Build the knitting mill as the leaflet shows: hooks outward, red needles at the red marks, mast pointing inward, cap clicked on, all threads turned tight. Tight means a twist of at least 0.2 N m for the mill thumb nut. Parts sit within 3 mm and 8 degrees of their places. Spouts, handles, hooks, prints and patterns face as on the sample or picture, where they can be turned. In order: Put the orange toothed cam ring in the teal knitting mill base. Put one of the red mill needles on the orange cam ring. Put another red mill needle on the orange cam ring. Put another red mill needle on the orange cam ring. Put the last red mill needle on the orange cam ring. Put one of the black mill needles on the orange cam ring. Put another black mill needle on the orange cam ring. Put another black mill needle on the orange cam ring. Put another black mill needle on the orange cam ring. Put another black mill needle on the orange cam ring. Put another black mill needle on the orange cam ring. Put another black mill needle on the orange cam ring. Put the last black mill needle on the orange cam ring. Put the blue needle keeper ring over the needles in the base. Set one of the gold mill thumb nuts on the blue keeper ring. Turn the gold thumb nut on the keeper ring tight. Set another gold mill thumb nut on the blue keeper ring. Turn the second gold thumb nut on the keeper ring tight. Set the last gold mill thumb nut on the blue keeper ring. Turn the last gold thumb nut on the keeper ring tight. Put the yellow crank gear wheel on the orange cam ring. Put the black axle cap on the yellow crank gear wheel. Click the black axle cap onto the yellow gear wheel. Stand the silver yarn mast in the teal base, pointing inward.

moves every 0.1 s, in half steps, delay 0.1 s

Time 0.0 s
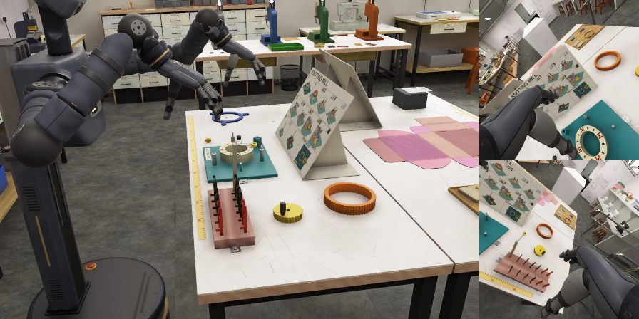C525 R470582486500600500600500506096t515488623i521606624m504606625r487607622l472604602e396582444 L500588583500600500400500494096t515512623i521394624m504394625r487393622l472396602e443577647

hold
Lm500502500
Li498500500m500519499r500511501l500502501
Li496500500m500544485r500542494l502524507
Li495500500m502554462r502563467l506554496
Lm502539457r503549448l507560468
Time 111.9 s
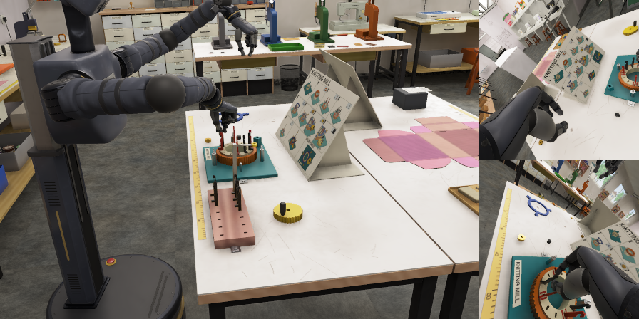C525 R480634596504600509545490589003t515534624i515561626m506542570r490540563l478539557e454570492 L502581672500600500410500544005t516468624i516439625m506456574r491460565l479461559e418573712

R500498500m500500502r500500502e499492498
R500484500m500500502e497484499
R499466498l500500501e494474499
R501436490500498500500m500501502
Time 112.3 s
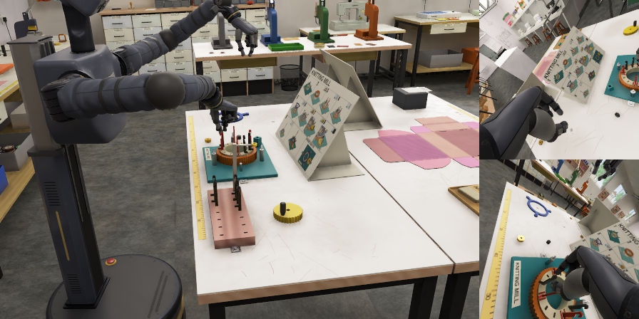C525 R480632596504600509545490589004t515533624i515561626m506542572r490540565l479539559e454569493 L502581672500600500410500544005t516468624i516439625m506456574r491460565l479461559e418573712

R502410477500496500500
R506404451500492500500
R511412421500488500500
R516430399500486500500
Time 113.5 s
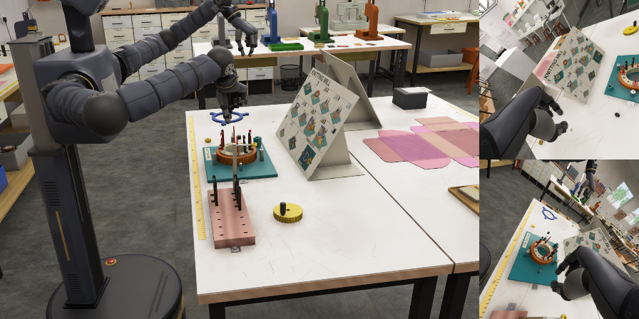C525 R489603536502600509516490598004t515533624i515561626m506543574r490540566l479539559e428572460 L502581672500600500410500544005t516468624i516439625m506456574r491460565l479461559e418573712

R521524377498482501500e478516483
R519536381498482501500e486516490
R519550388498484501500
R517572404497486499500
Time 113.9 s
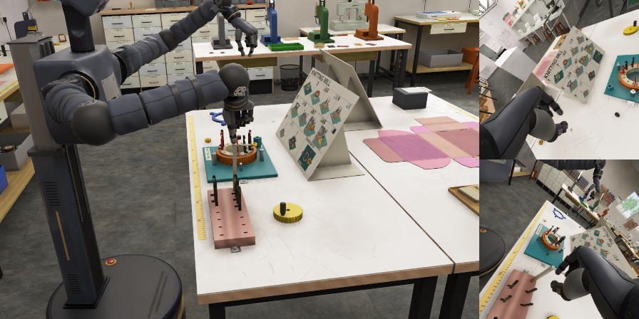C525 R493609510500600510503490599004t515533624i515561626m506543574r490540566l479539559e424575456 L502581672500600500410500544005t516468624i516439625m506456574r491460565l479461559e418573712

R513592423497488499500
R508598452498492501500
R503594479
R501570494e501520502
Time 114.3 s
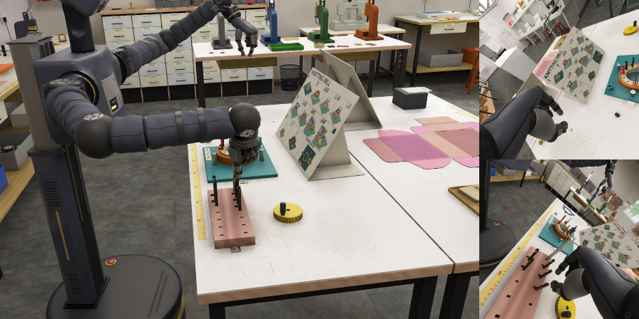C525 R495628496499600509495491599004t515533624i515561626m506543574r490540566l479539559e424582456 L502581672500600500410500544005t516468624i516439625m506456574r491460565l479461559e418573711

R500544500499500498500t500504500i500495500e500506500
R500520500
Rt500504500i501494500
Rt500504500i501494500
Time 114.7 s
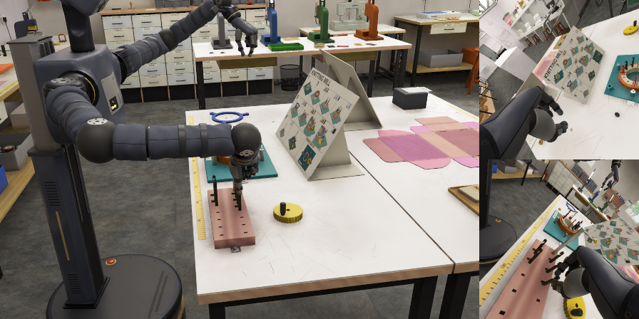C525 R495637495500600509495491599000t515536624i516557626m506543574r490540566l479539559e424585456 L502581672500600500410500544005t516468624i516439625m506456574r491460565l479461559e418572712

Rt500504500i501494500
Rt500504500
Rt501503499i501494498
Rt501508497i501493497m500500497r500500498l500500498
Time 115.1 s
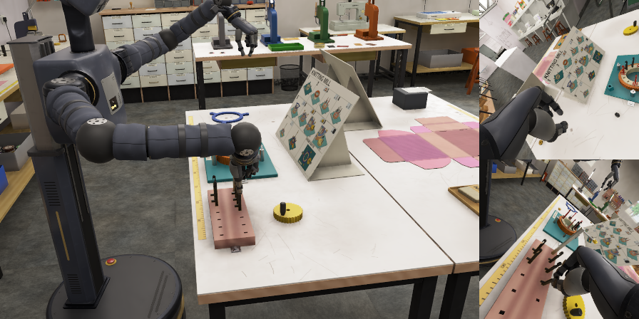C525 R496636495500600509495491599000t515537625i517552626m506543574r490540566l479539559e424585456 L502581672500600500410500544005t516468624i516439625m506456574r491460565l479461559e418572712

Ri501494498r500500497l501500497
Rt501509497i500496498m500500497
Rm500500497r500500497l501500497
hold
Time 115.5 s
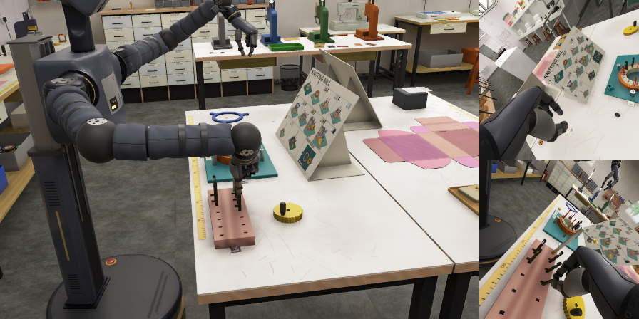C525 R496636495500600509495491599000t515536625i517550625m506543570r491540562l479539556e424585456 L502581672500600500410500544005t516468624i516439625m506456574r491460565l479461559e418572712

Rm500500497r500500497l500500498
R500496500
R500482500i500497499m500500497r500501498l500501498
R500462500
R497428502
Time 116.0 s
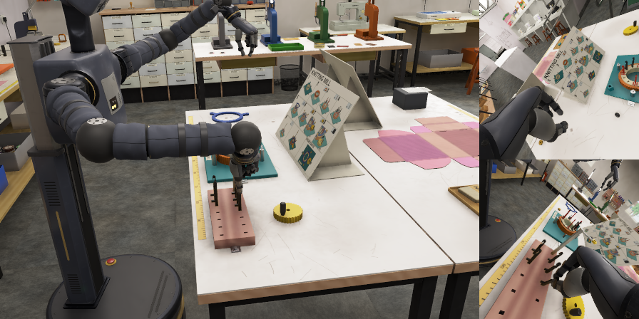C525 R496635495500600509495491599000t515536625i517550625m506543567r491540559l479540554e424585456 L502581672500600500410500544005t516468624i516439625m506456574r491460565l479461559e418572712

R493398504500502500500t502509497m500501499r499501499l500501499
R482382509500510500500
R466386517500520500500e461460480
R444420538498538501500r500501499
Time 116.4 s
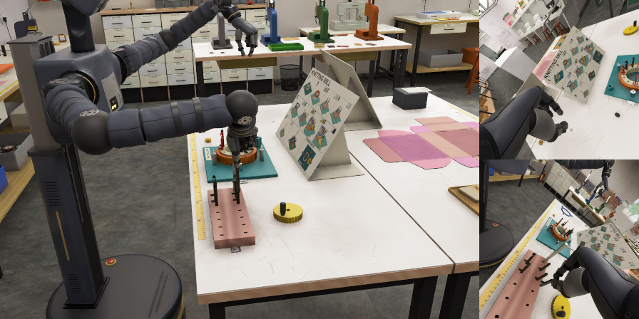C525 R494615496500600509498491600000t515537624i517551625m506544565r490541558l479541552e422579454 L502581672500600500410500544005t516468624i516439625m506456574r491460565l479461559e418572712

R431460563500556500500
R448486590503564501500
R476496608503566501500
R499502614501564502500
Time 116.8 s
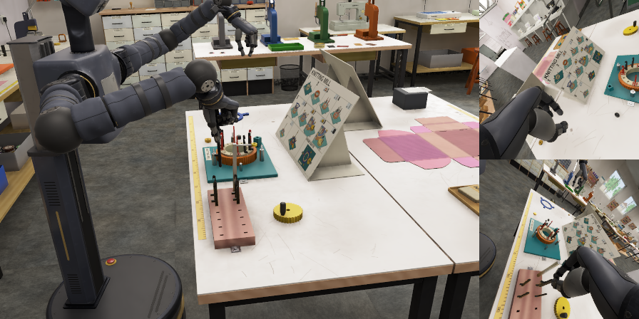C525 R482603509504600508535492593000t515537624i517551625m506544565r490542557l479541552e407576448 L502581672500600500410500544005t516468624i516439625m506456574r491460565l479461559e419573711

R510500612501560502500e541472519
R513500610502558499500e560464531
R512500608502556499500e577458546
R516500611502558499500e595452567
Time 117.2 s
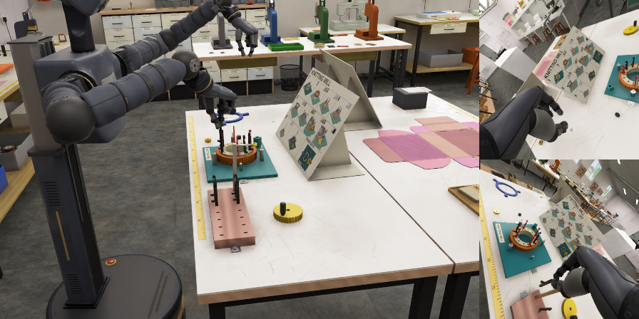C525 R484604533506600505572492569000t515537624i517551625m506544565r490542557l479541552e415570452 L502581672500600500410500544005t516468624i516439625m506456574r491460565l479461559e418572712

R523500621502562499500e612442597
R525500629502566499500e619438630
R526500630502568499500e613444658
R526502630502568499500e597454678
